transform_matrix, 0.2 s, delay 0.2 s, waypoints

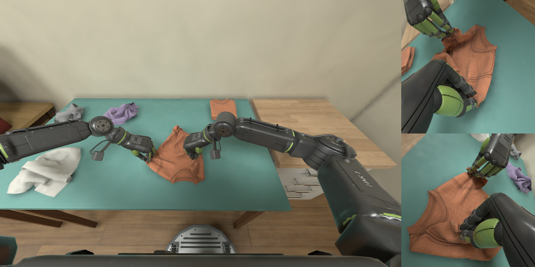R 412 31 878, 0 0 -100, 17 98 0, 0, tips 15 39 125, 20 51 126, 3 49 126, -12 47 122, -28 49 109. L 412 235 855, -1 0 -100, -9 100 0, 0, tips 14 -36 125, 21 -51 126, 4 -49 126, -13 -47 122, -27 -49 109. Base. Head 0 48. Camera 102 2 1370, 67 0 -74, 0 -100 0
right matrix: -0.985 0.173 0.001 0.412 0.173 0.985 0.005 0.031 -0.001 0.005 -1.000 0.878; gripper: 0.000; thumb: 0.015 0.039 0.125; index: 0.020 0.051 0.126; middle: 0.003 0.049 0.126; ring: -0.012 0.047 0.122; little: -0.028 0.049 0.109
left matrix: -0.996 -0.089 -0.006 0.412 -0.089 0.996 0.003 0.235 0.006 0.003 -1.000 0.855; gripper: 0.000; thumb: 0.014 -0.036 0.125; index: 0.021 -0.051 0.126; middle: 0.004 -0.049 0.126; ring: -0.013 -0.047 0.122; little: -0.027 -0.049 0.109
base: 0.000 0.000 0.000
head: 0.002 0.836

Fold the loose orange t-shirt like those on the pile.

right matrix: -0.992 0.125 0.003 0.415 0.125 0.992 0.005 -0.028 -0.002 0.005 -1.000 0.909; thumb: 0.017 0.060 0.117; index: 0.020 0.040 0.121; middle: 0.004 0.042 0.123; little: -0.027 0.050 0.109
left matrix: -0.996 -0.088 -0.007 0.418 -0.088 0.996 -0.003 0.231 0.007 -0.002 -1.000 0.883; thumb: 0.017 -0.058 0.117; index: 0.020 -0.038 0.121; middle: 0.004 -0.043 0.122; ring: -0.013 -0.048 0.122
base: 0.001 0.000 0.000
head: 0.005 0.835
